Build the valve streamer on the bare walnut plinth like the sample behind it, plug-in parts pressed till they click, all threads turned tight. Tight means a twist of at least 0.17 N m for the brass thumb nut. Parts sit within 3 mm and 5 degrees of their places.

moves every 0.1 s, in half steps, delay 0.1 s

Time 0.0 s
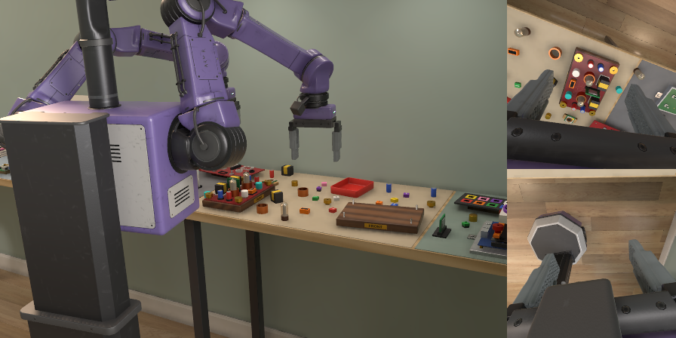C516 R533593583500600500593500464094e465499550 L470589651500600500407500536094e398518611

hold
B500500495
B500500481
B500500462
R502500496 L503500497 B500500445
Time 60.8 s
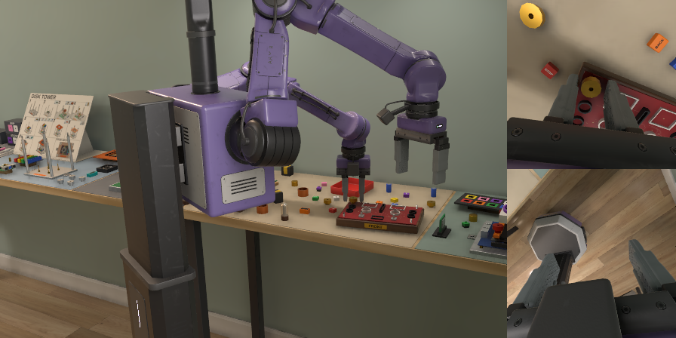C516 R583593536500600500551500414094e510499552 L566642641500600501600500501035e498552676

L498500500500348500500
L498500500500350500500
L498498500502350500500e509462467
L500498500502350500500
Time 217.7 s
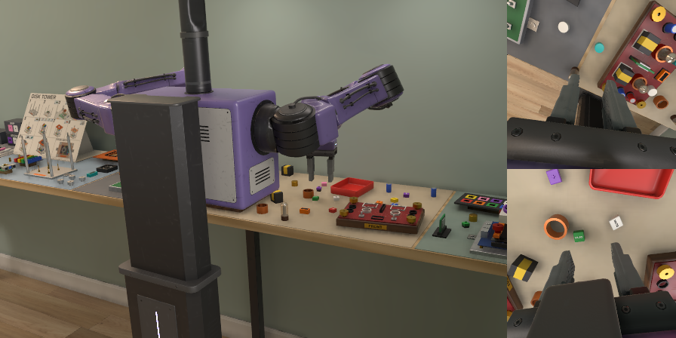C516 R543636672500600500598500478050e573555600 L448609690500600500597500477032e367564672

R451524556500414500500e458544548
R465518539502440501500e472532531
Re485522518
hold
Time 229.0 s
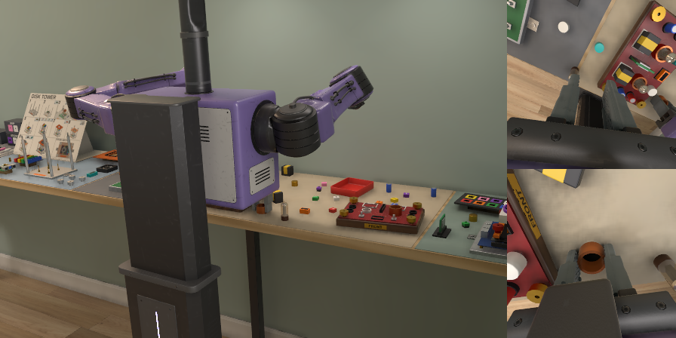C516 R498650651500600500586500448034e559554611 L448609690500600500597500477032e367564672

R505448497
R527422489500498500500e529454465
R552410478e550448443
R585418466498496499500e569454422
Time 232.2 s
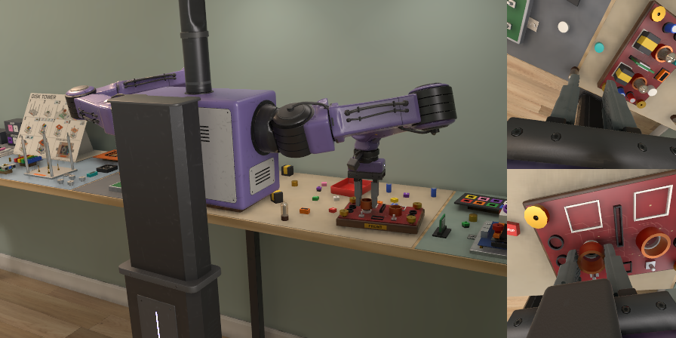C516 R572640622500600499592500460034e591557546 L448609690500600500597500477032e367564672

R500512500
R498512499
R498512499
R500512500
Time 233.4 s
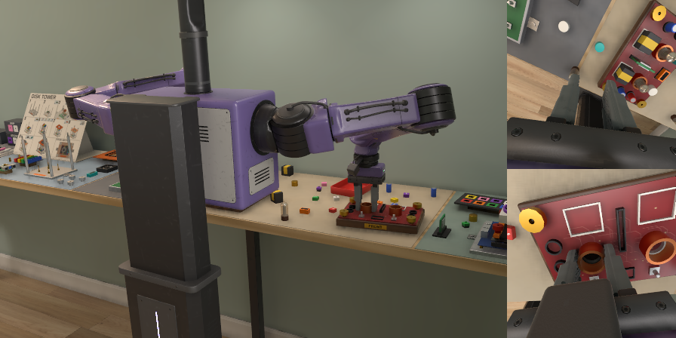C516 R572643622500600500592500460034e591558547 L448609690500600500597500477032e367564672

hold
hold
R500500500500500500510
R500500500500500500508
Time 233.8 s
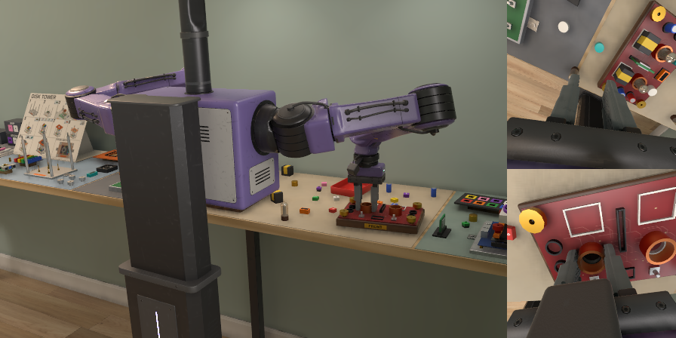C516 R572643622500600499592500460034e591558547 L448608690500600500597500477032e367564672

hold
hold
R498498499
R498478499
R500450500
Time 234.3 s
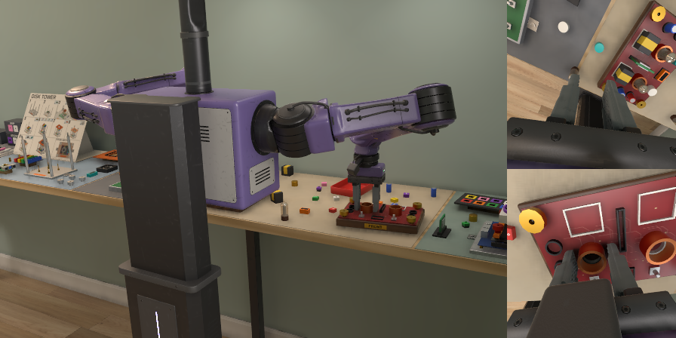C516 R572643622500600499592500460042e591557547 L448609690500600500597500477032e367564672

R495416503
R485394511500504500500
R459402534500514500500e494458526
R430428556500524500500
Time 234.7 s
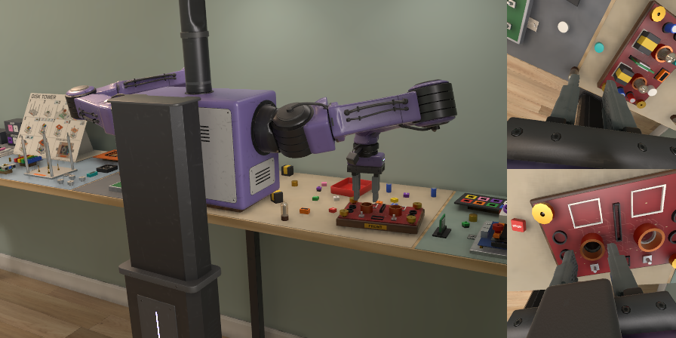C516 R571631623500600500591500459042e590553545 L448608690500600500597500477032e367564672

R405462577499532502500
R392490590499536502500
R387506593500538500500e468460642
R384514593502538501500
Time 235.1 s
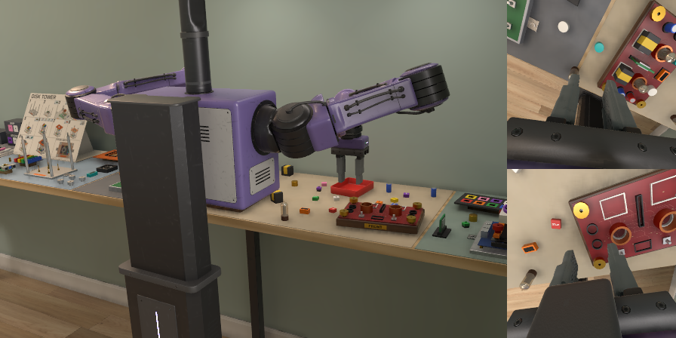C516 R558625634500600499584499445042e587545563 L448609690500600500597500477032e367564672

R384518593502538501500
R384520593502538501500e439484636
R383520595502538501500e430490632
R383520595503538500500e422496625
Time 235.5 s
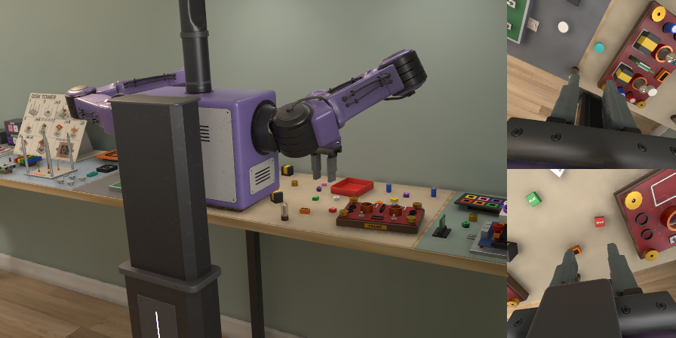C516 R541627648500600499571499430042e579541584 L448608690500600500597500477032e367563672

R383520595502538501500e415502619
R384522593502538501500e407508612
R388528592502538501500e405518603
R395532587504536501500e406526591
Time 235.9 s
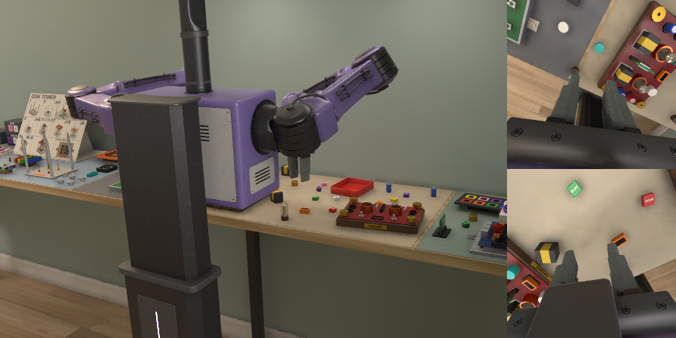C516 R523630662500600498556499417042e566542602 L448609690500600500597500477032e367563672

R417542569504528501500
R442546548503520500500
R470540527
hold
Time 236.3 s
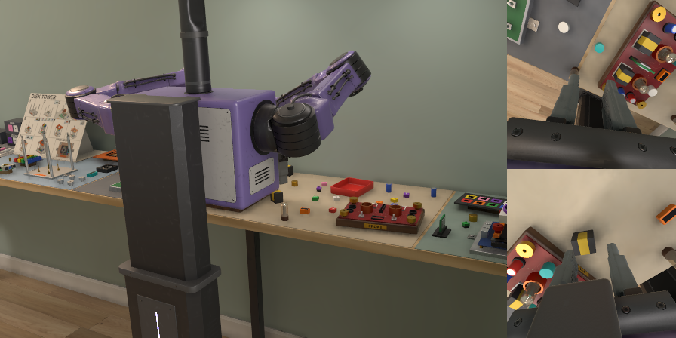C516 R511636672500600499543499410042e555546611 L448609690500600500597500477032e367564672

hold
R500504500502500501500
R500500500
hold
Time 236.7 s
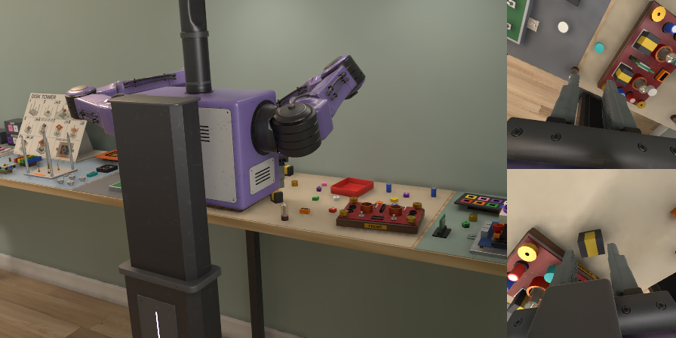C516 R510638673500600500542500409042e555547612 L448609690500600500597500477032e367564672

R500502500500500500509
R500518500
R500538500
R500550500
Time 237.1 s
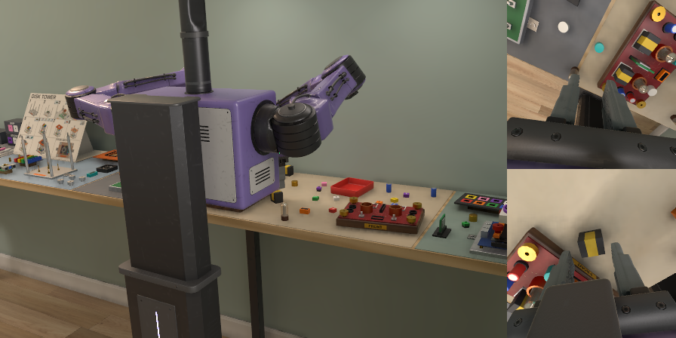C516 R510639673500600500542500409051e554548612 L448609690500600500597500477032e367564672

R502552501502498501500e500532510
R502538501e502528507
R501524498
hold
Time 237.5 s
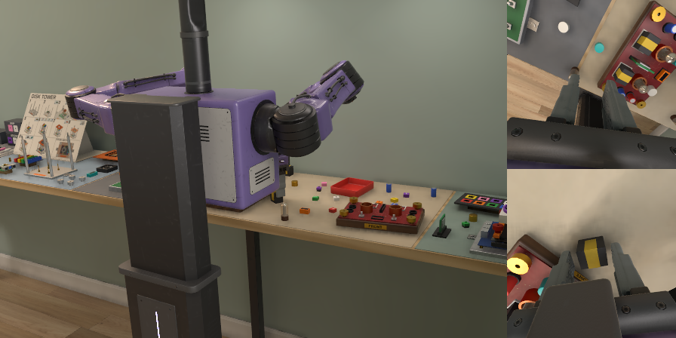C516 R510646673500600500543500410051e554552614 L448609690500600500597500477032e367563672

hold
hold
R500500500
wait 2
R500500500500500500460
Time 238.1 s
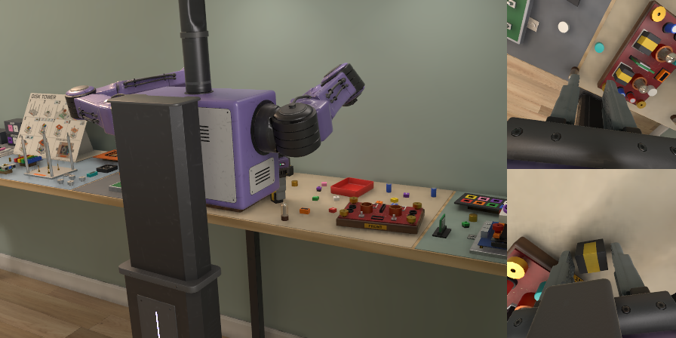C516 R510647673499600500543501410051e554552614 L448609690500600500597500477032e367564672

R500500500500500500460
R500500500500500500464
hold
R500486500
R501460498
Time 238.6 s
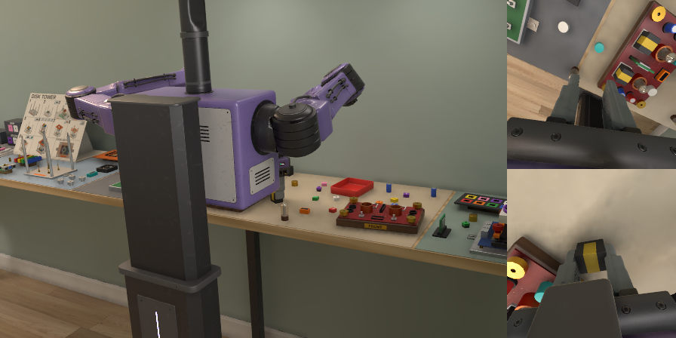C516 R510647673499600500543501410035e554552614 L448609690500600500597500477032e367564672

R515432491500496500500
R540412476500490500500e540448458
R573412459498482499500e565450437
R600426442498476499500e586462418
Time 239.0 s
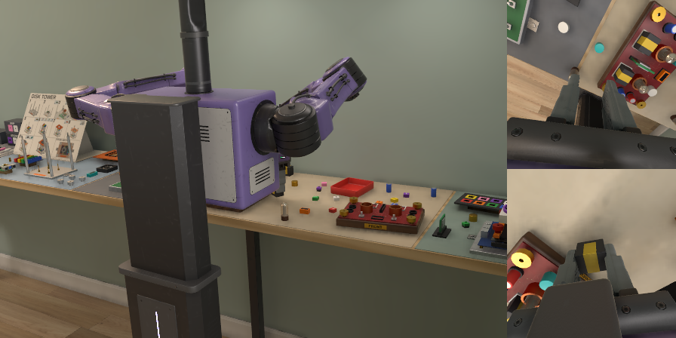C516 R513638672500600500545501411035e559546609 L448609690500600500597500477032e367564672

R620446430498472499500e593474406
R631464424498470499500e597488396
R635476422498468499500
R636482420498466499500
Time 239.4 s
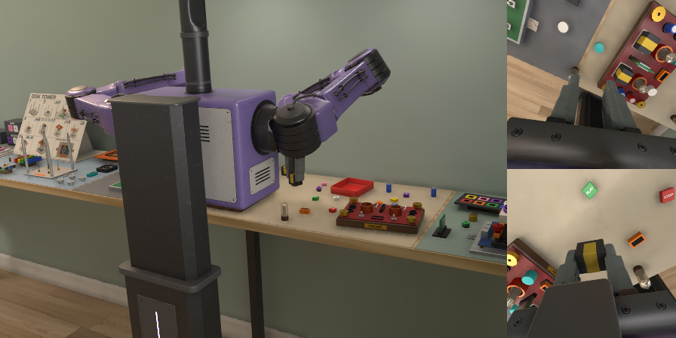C516 R527630664500600501555501417035e569542598 L448609690500600500597500477032e367564672

R639484420498466499500e577510379
R639484420497466500500e569518376
R637484419497466500500e561524374
R639484420498466499500e549528375
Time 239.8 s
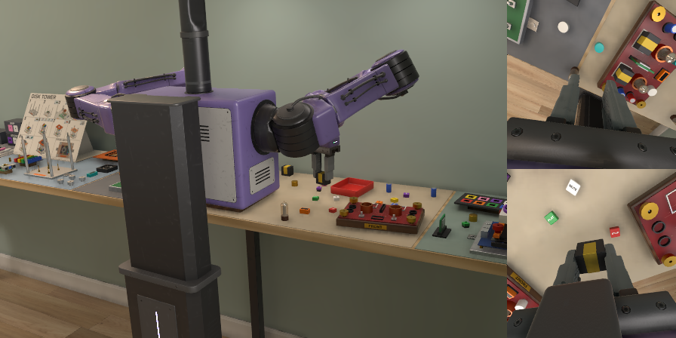C516 R550627650500600500570500429035e584544576 L448609690500600500597500477032e367563672

R637484419498466499500e540530377
R637484419498466499500e530532379
R637488419498468499500e522534386
R639494420498468499500e515540391
